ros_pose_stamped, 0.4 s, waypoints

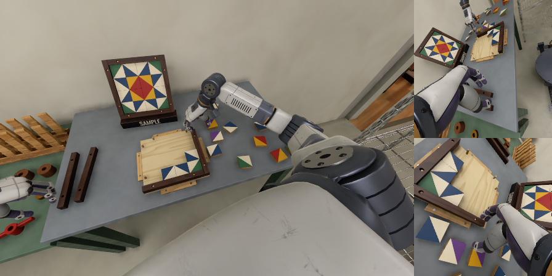R 532 -291 883, 0 -25 -97, 44 87 -23, 64, tips 15 7 125, 24 86 126, 7 86 126, -10 40 66, -21 40 59. L 479 270 961, 0 1 -100, -26 97 1, 38, tips 15 -20 125, 24 -74 125, 6 -73 125, -10 -40 66, -21 -39 59. Base. Head -35 52. Camera 112 -42 1433, 50 -35 -79, -57 -82 0
right_pose: {position: {x: 0.5318, y: -0.2915, z: 0.8827}, orientation: {x: 0.225, y: 0.966, z: -0.125, w: 0.027}}
right_gripper: {position: 0.0638}
right_thumb: {thumb_x: 0.0154, thumb_y: 0.0075, thumb_z: 0.1246}
right_index: {index_x: 0.0240, index_y: 0.0862, index_z: 0.1255}
right_middle: {middle_x: 0.0067, middle_y: 0.0863, middle_z: 0.1256}
right_ring: {ring_x: -0.0098, ring_y: 0.0400, ring_z: 0.0659}
right_little: {little_x: -0.0211, little_y: 0.0395, little_z: 0.0592}
left_pose: {position: {x: 0.4793, y: 0.2705, z: 0.9614}, orientation: {x: -0.129, y: 0.992, z: 0.003, w: 0.000}}
left_gripper: {position: 0.0381}
left_thumb: {thumb_x: 0.0148, thumb_y: -0.0203, thumb_z: 0.1245}
left_index: {index_x: 0.0236, index_y: -0.0736, index_z: 0.1253}
left_middle: {middle_x: 0.0062, middle_y: -0.0731, middle_z: 0.1250}
left_ring: {ring_x: -0.0097, ring_y: -0.0401, ring_z: 0.0659}
left_little: {little_x: -0.0209, little_y: -0.0388, little_z: 0.0595}
base: {forward: 0.0000, left: 0.0000, turn_left: 0.000}
head: {pan: -0.603, tilt: 0.915}

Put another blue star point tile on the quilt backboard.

right_pose: {position: {x: 0.6278, y: -0.4153, z: 0.8814}, orientation: {x: 0.312, y: 0.942, z: -0.092, w: 0.083}}
right_gripper: {position: 0.0642}
right_thumb: {thumb_x: 0.0155, thumb_y: 0.0080, thumb_z: 0.1246}
right_index: {index_x: 0.0239, index_y: 0.0864, index_z: 0.1255}
right_middle: {middle_x: 0.0067, middle_y: 0.0865, middle_z: 0.1257}
right_ring: {ring_x: -0.0099, ring_y: 0.0402, ring_z: 0.0655}
right_little: {little_x: -0.0208, little_y: 0.0395, little_z: 0.0593}
left_thumb: {thumb_x: 0.0149, thumb_y: -0.0202, thumb_z: 0.1245}
left_ring: {ring_x: -0.0098, ring_y: -0.0402, ring_z: 0.0659}
left_little: {little_x: -0.0207, little_y: -0.0387, little_z: 0.0595}
base: {forward: 0.0000, left: -0.0002, turn_left: 0.000}
head: {pan: -0.601, tilt: 0.916}
